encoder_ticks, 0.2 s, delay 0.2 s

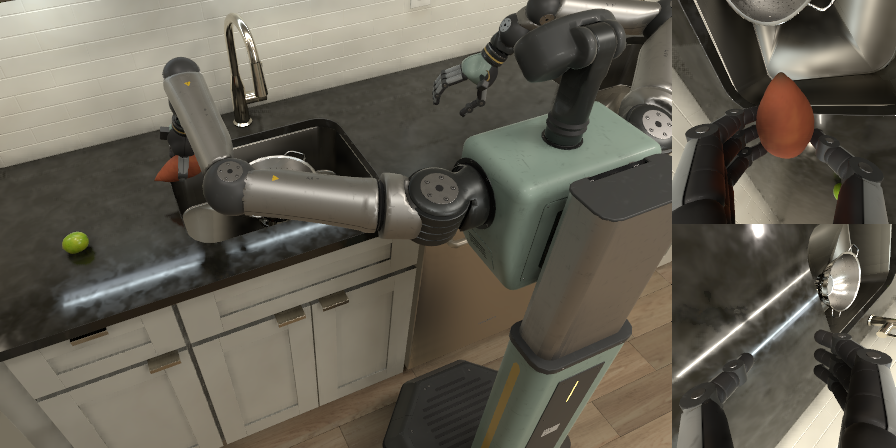R joints 115 51 -94 122 -62 14 108, 510 -91 1067, 25 46 -85, 40 75 53, 70, tips 0 -44 145, 23 42 146, 0 43 147, -23 43 147. L joints 104 68 -88 72 -83 -11 77, 616 596 1020, 38 16 -91, -90 28 -32, 54, tips 0 38 144, 23 -33 146, 0 -34 147, -23 -25 145. Torso joints 680. Camera -511 662 1855, 66 -27 -70, -40 -92 -2
3352,2629,978,3434,1338,2203,3272,70,0,-44,145,23,42,146,0,43,147,-23,43,147,3226,2825,1047,2870,1099,1928,2928,54,0,38,144,23,-33,146,0,-34,147,-23,-25,145,680

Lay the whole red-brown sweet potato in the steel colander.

3351,2629,978,3435,1339,2202,3272,70,0,-45,145,23,42,146,0,43,147,-23,43,147,3343,2797,862,2998,1121,2069,3039,39,0,12,138,23,-16,142,0,-14,143,-23,-18,143,680
